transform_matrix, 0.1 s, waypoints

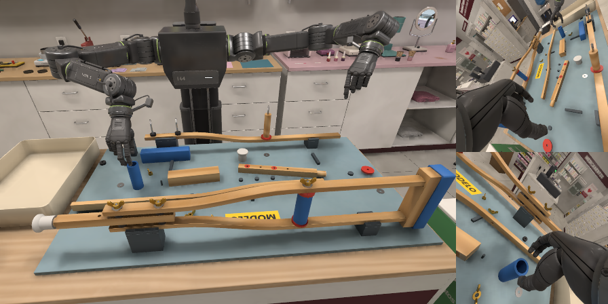R 571 -185 129, 0 0 -100, 100 0 0, 45, tips 12 10 104, 20 68 105, 5 68 105, -8 34 55, -18 33 50. L 473 497 264, 0 0 -100, -71 70 0, 32, tips 13 -8 105, 13 -69 105, 5 -37 62, -8 -34 55, -18 -33 50. Base. Camera 1205 67 551, -83 5 -55, 7 100 -1
right matrix: -0.004 1.000 -0.002 0.571 1.000 0.004 0.001 -0.185 0.001 -0.002 -1.000 0.129; gripper: 0.045; thumb: 0.012 0.010 0.104; index: 0.020 0.068 0.105; middle: 0.005 0.068 0.105; ring: -0.008 0.034 0.055; little: -0.018 0.033 0.050
left matrix: -0.704 -0.710 0.003 0.473 -0.710 0.704 -0.003 0.497 0.000 -0.005 -1.000 0.264; gripper: 0.032; thumb: 0.013 -0.008 0.105; index: 0.013 -0.069 0.105; middle: 0.005 -0.037 0.062; ring: -0.008 -0.034 0.055; little: -0.018 -0.033 0.050
base: 0.000 0.000 0.000

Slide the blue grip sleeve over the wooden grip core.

right matrix: -0.009 1.000 -0.010 0.572 1.000 0.009 0.005 -0.185 0.005 -0.010 -1.000 0.101
left matrix: -0.704 -0.710 0.003 0.473 -0.710 0.704 -0.003 0.496 0.001 -0.004 -1.000 0.263; gripper: 0.033; ring: -0.008 -0.034 0.056; little: -0.018 -0.032 0.049
